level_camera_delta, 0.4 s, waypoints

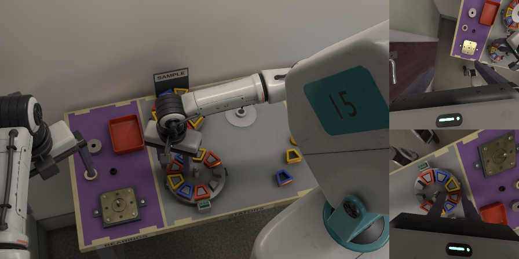R -61 1095 576, 0 100 0, -96 0 28, 49. L -279 856 404, 0 100 0, 82 0 57, 128. Camera 1140, -1 85 53, 100 1 0

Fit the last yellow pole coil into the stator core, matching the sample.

R520454504499501500500 L500500500500499500500
